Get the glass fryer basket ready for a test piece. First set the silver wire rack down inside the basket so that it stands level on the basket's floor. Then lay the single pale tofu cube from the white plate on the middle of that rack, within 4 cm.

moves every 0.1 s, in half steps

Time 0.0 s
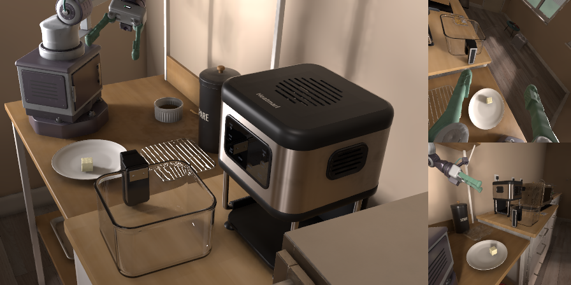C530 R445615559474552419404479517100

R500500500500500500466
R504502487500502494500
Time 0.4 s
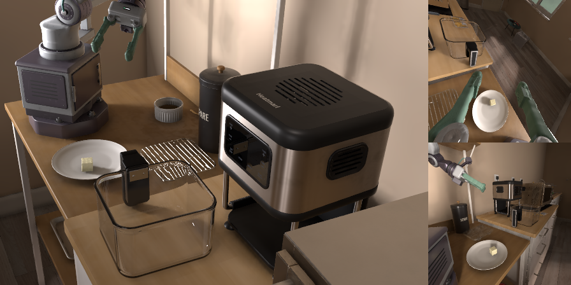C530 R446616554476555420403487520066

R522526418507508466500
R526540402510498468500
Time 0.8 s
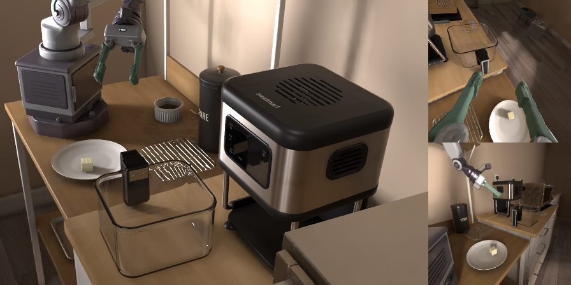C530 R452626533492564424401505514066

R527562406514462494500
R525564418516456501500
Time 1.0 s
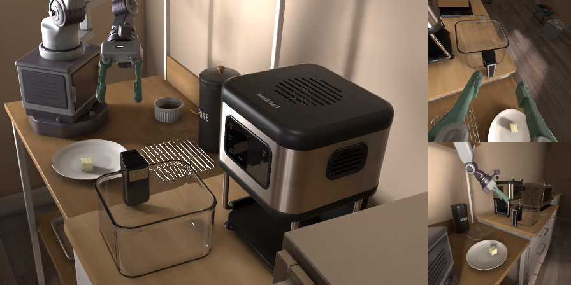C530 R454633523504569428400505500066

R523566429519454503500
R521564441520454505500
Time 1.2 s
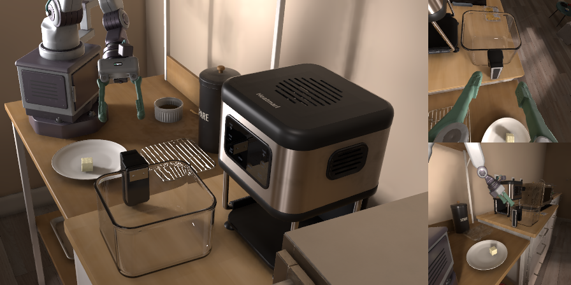C530 R457640516514574435401504483066

R516558458520454510500
R511550472516460515500
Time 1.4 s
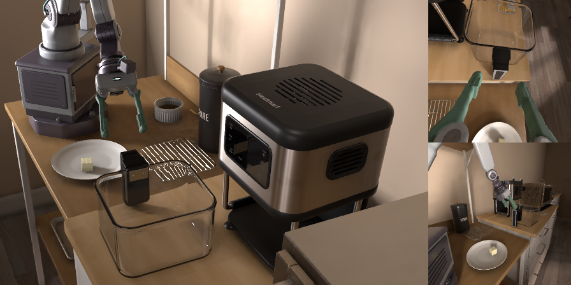C530 R458646512521580444405502467066

R505534486511472512500
R501518493505484507500
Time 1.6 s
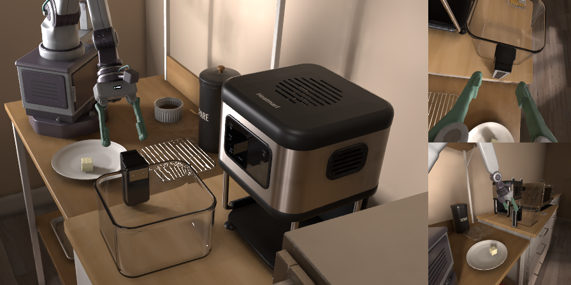C530 R458650510522583448409499459066

R500508497503492503500
hold
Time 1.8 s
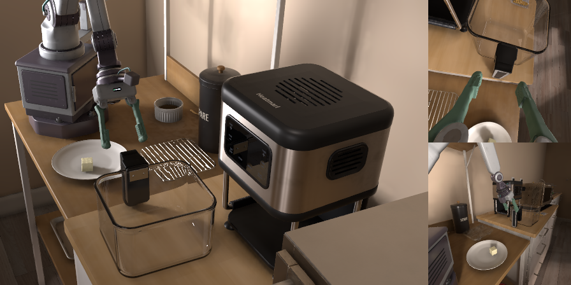C530 R458650510523583449410499457066

hold
R504516490
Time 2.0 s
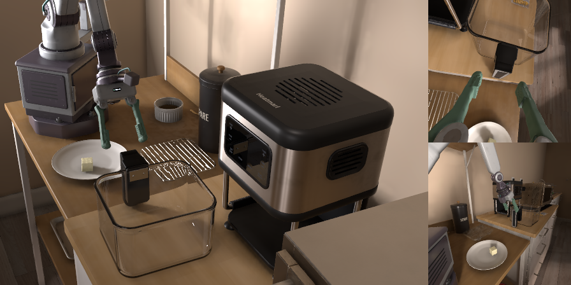C530 R458651510523583450410499457066

R507532480
R511546472500500503500
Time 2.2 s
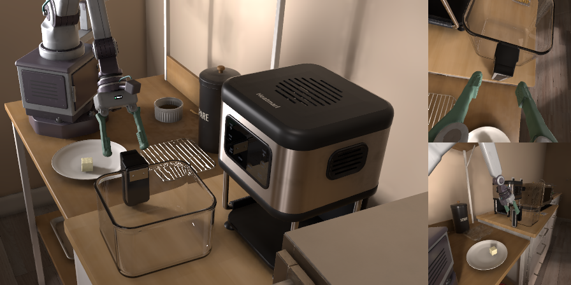C530 R459655507523583450410499457066

R514554467
R517554467
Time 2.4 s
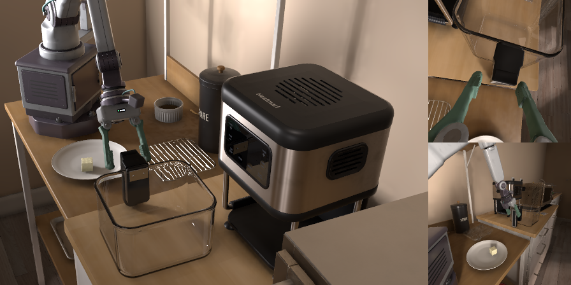C530 R461662504522584450410498457066

R514548469
R509534478499500501500
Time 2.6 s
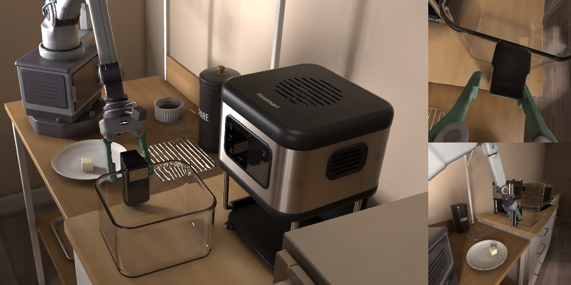C530 R462666501522584450410498457066

R506520487
R504510493
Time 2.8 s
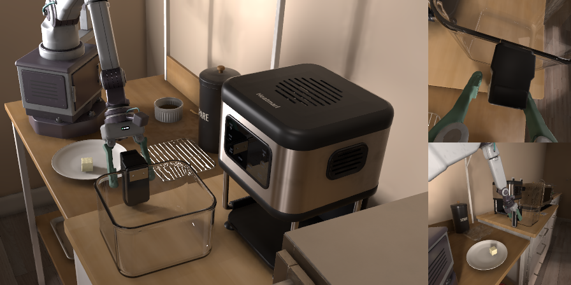C530 R463668500521584450410497457066

hold
R500498500
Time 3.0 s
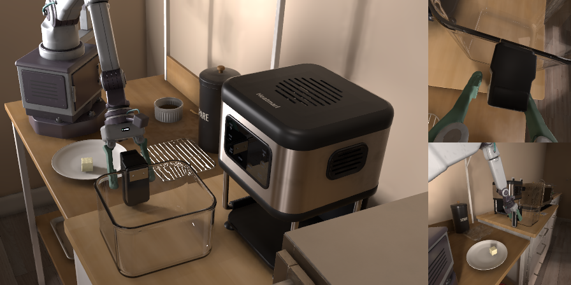C530 R463669499521584450410497457066

R500498500500500500460
R500500500500500500460
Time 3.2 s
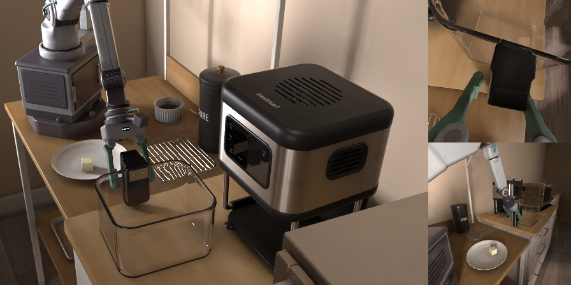C530 R463668499521584450410497457056

R500500500500500500460
R500500500500500500460
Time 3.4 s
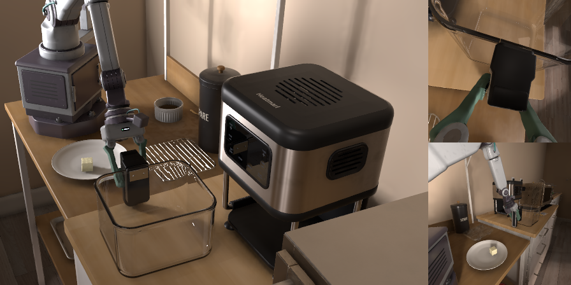C530 R463668499521584450410497457035

R500500500500500500490
R500500500500500500490
R500500503500500500490
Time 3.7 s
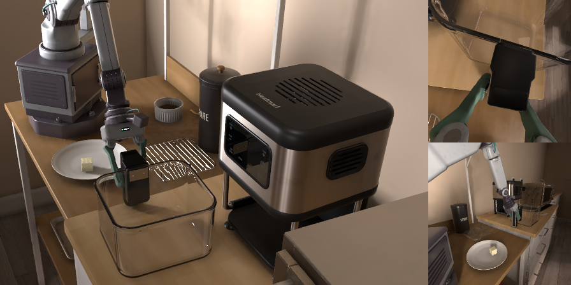C530 R463668499521584450410497457035

R499500516500504497500
R497500530500508497500
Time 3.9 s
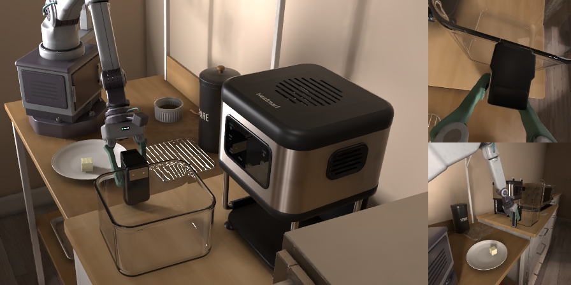C530 R463668501521583448409498459035

R498500541501510499500
R498500544503510497500
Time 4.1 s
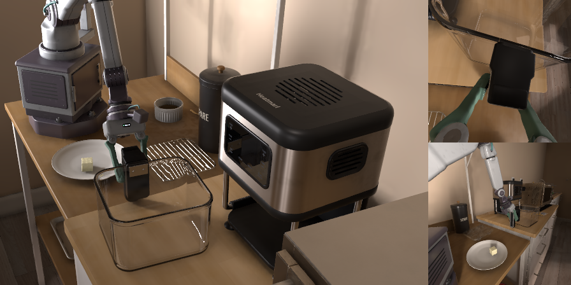C530 R462669505519583447407498463035

R495500541503510497500
R496498534
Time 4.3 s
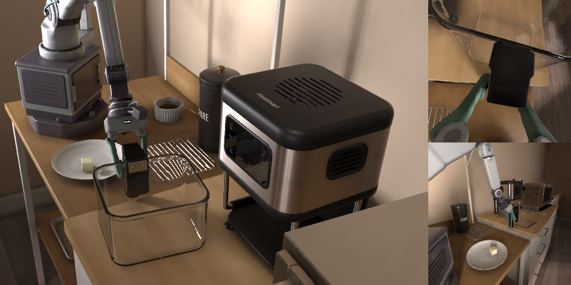C530 R462669508519583447406499466035

R497498521501504499500
R499498510
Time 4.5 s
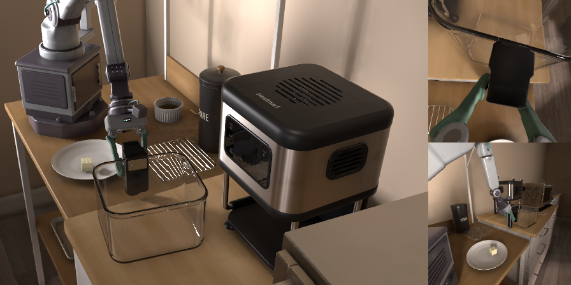C530 R462668510518582447406500467035

hold
hold
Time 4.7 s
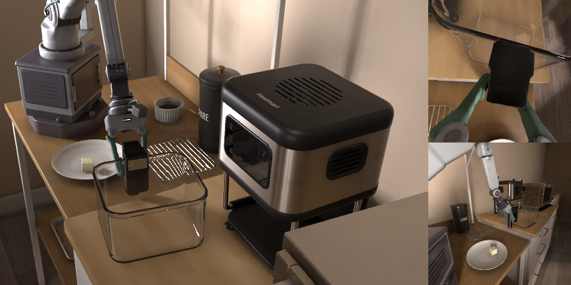C530 R462668510518582447406500467035

R510500507500508500500
R519500509500516500500
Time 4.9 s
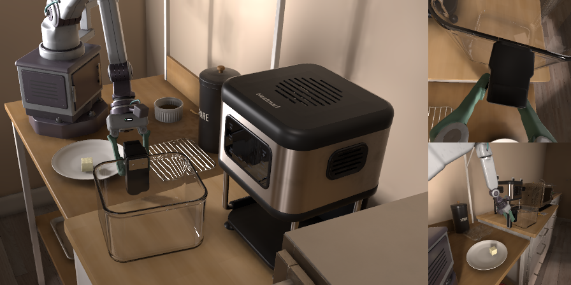C530 R463668511516582446404499471035

R525500509501518499500
R523498507503514497500
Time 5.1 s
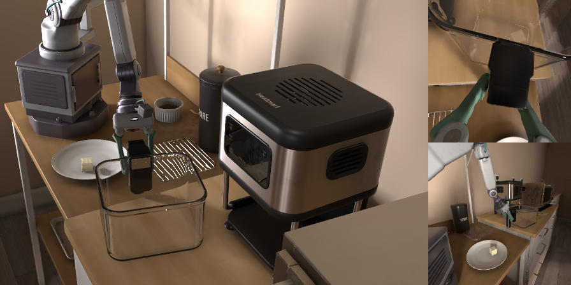C530 R465669511512583445403499477036

R516498506501508499500
hold
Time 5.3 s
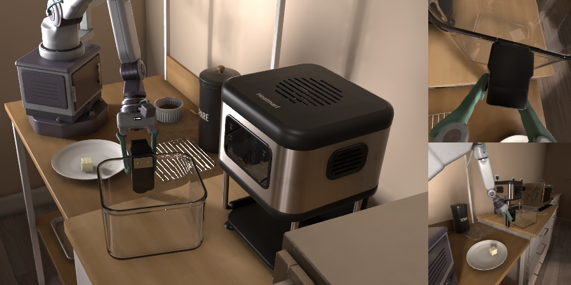C530 R466669512511583445402500480035

hold
hold
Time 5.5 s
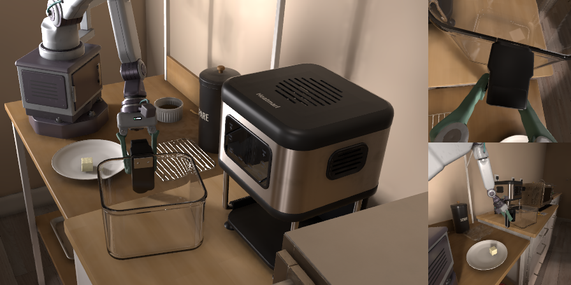C530 R466669512511583445402500480035

R503498500500498500531
hold
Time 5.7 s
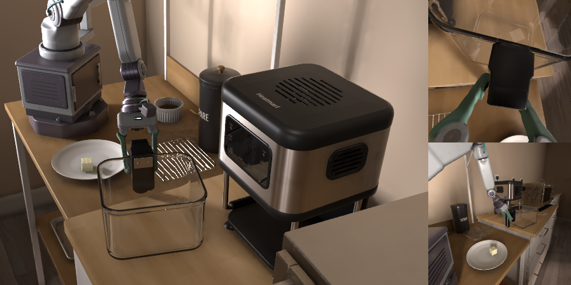C530 R466668512511583445402500479045

hold
hold
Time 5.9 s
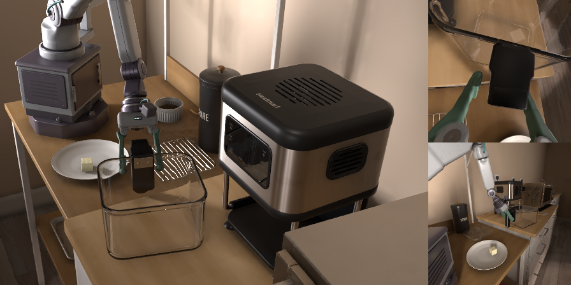C530 R466668512511583445402500479066

hold
hold
R497492506
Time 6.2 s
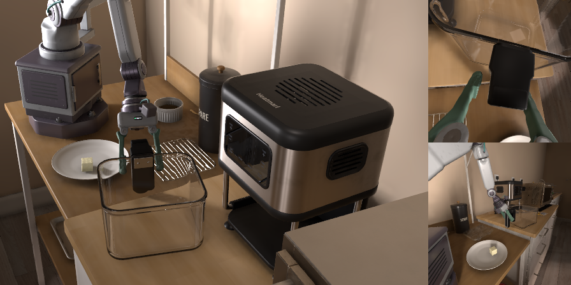C530 R466668512511583445402500479066

R494478516500502500500
R495460536497504500500
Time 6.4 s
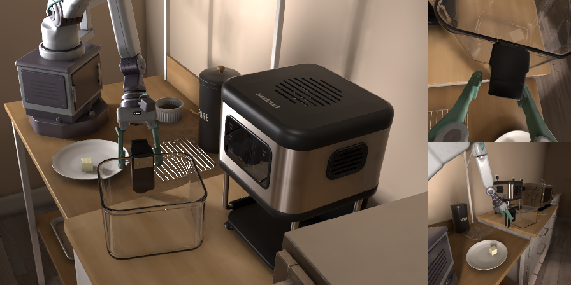C530 R466666513511583445402500480066

R503448559493508499500
R521452570488496508500
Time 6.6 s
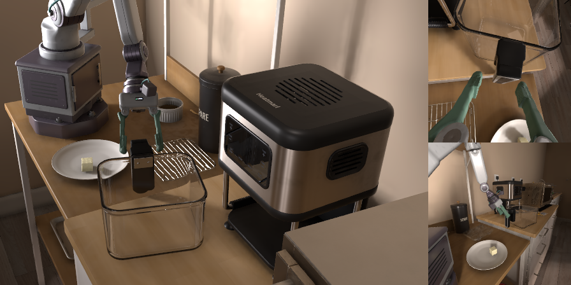C530 R467659522510581442402499482066

R541472571480466525500
R552490565477444538460
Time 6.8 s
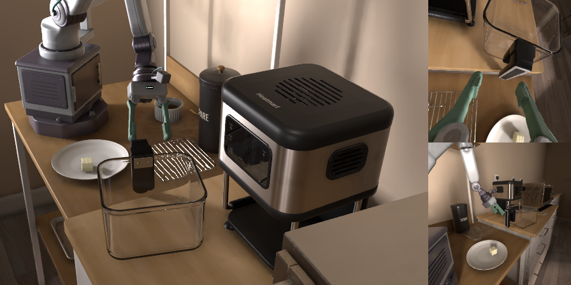C530 R472656529511577437407485466066

R550502555480432544460
R545510546488430546460
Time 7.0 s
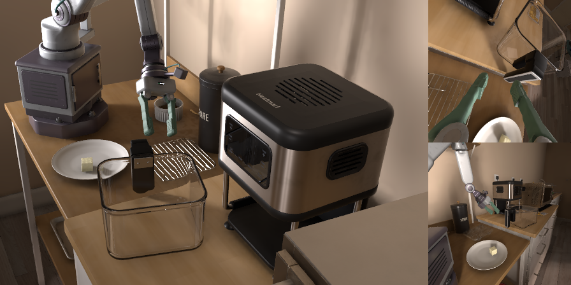C530 R477657535515574435423467445036

R544514544497428545475
R544520544505426542500
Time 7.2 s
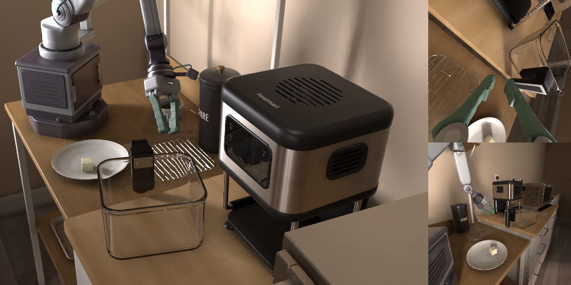C530 R480658539518576438441458431021

R542528546516426539500
R541534544529430531500
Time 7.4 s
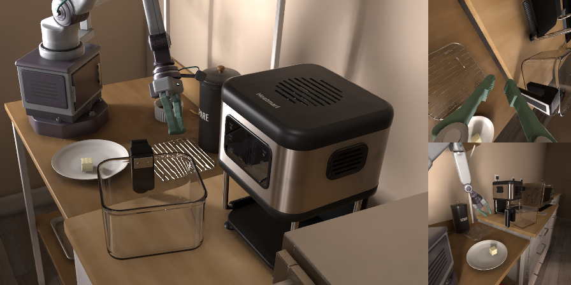C530 R486662545523584452476457413021

R540536539539432519500
R530532532537442512500
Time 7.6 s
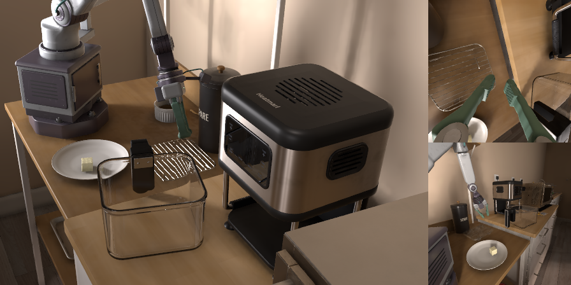C530 R490666549527592471501470405021

R514520520524464506500
R509508508514482499500
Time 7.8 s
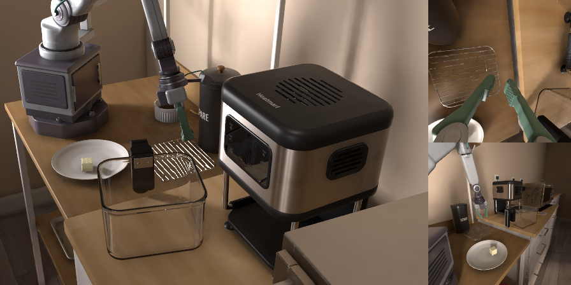C530 R491668551527594481512477403021

R507506504510488495500
R506506505508490494500
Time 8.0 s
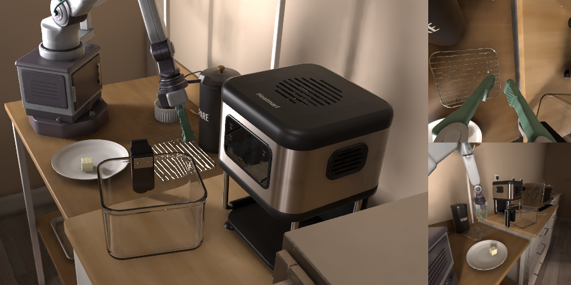C530 R492669552530595486515481403021

R506506505507488495500
R504508504508488497500
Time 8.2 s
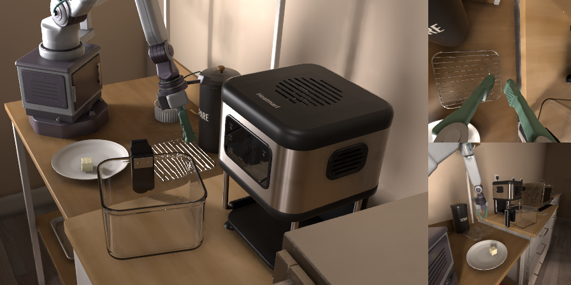C530 R492670552532594490519483403021

R504508504508488497500
R504508504507488498500
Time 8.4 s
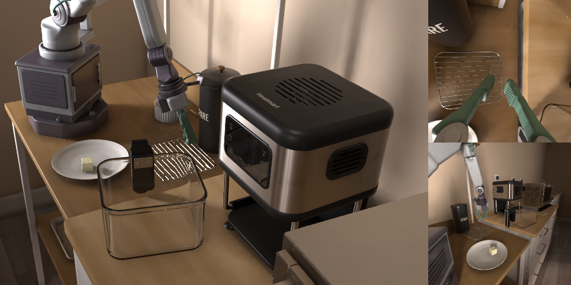C530 R493671553533594495523486404021

R504508504508488500500
R505508507510488498500
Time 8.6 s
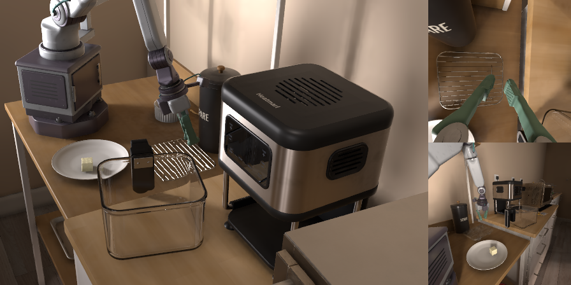C530 R493671553533594500528490405021

R503510508511484497500
R505516510518474489500
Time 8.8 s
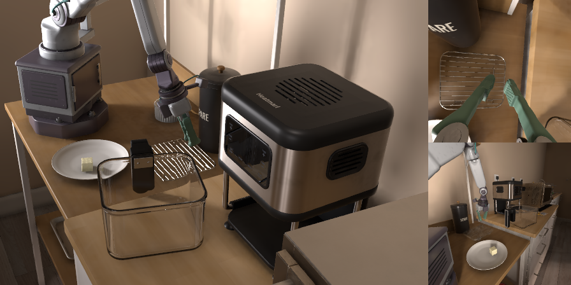C530 R494673554535593507535494406021

R505520510522466485500
R503514505515474486500
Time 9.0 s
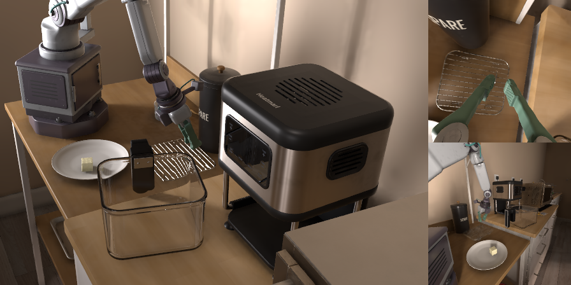C530 R494675555539590519546499411021

R501508501508486491500
R501504501504494496500
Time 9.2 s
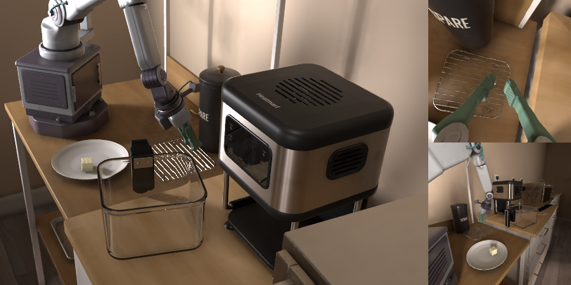C530 R494676555541589523549500413021

R500502503501496499500
R500500500
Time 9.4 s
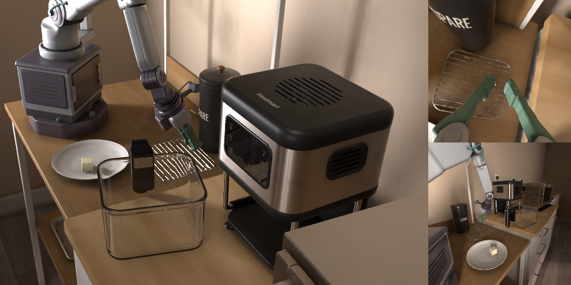C530 R494676556541588523550500413021

hold
hold
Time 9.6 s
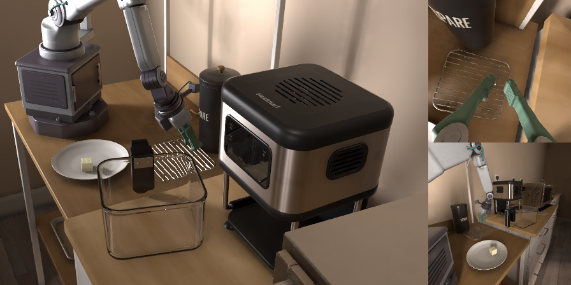C530 R494676556541588523550500414021

R497520503
R496542504
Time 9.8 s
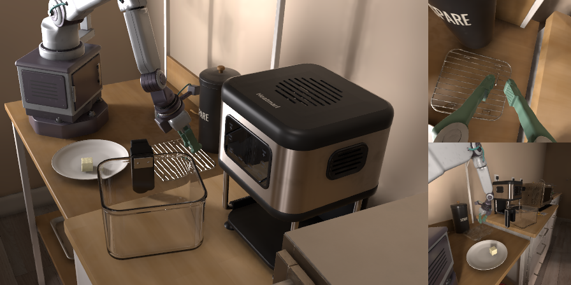C530 R494677556541588523550500414021

R495554503
R497554500
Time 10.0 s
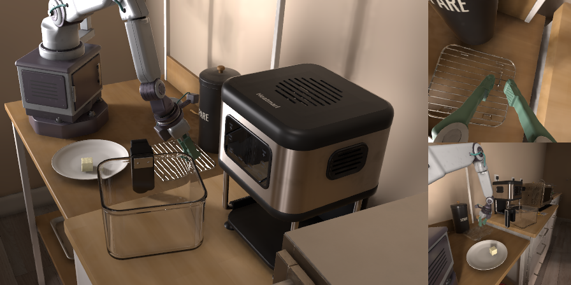C530 R494683556541588523550500414021

R500542500
R500526500
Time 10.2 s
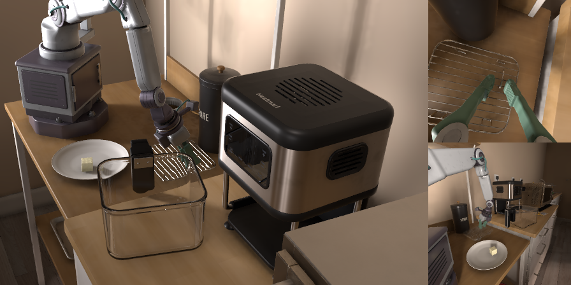C530 R493689556541588524550500414021

R500512500
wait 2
R500504500
R500506500
hold
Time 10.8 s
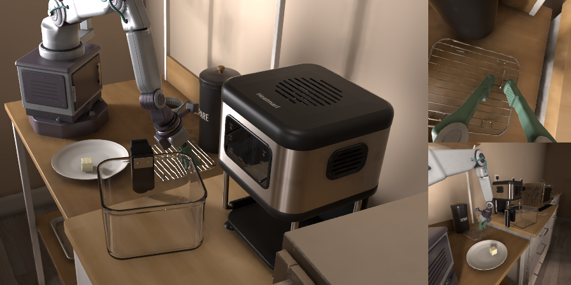C530 R493689556541588524550500414020

hold
R500506500500500500490
